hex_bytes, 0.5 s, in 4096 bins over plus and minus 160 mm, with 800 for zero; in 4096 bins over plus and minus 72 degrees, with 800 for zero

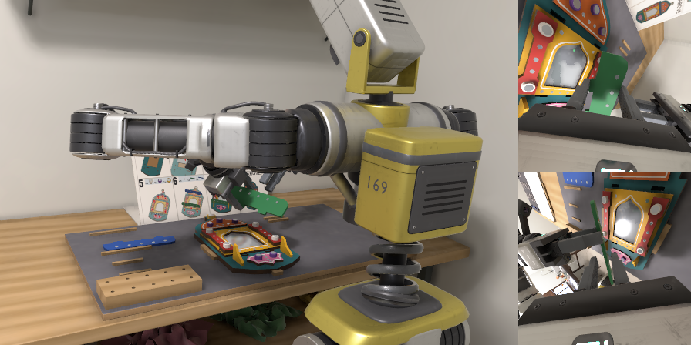R 45 329 1196, -45 71 -54, 46 71 54, 24. L -13 363 1183, 46 71 53, 46 -70 55, 51. Base. Camera 509, 2 25 97, 100 -7 0

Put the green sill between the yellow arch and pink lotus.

7FD7FE97680D811805C7C8008008008008008009FD800800800
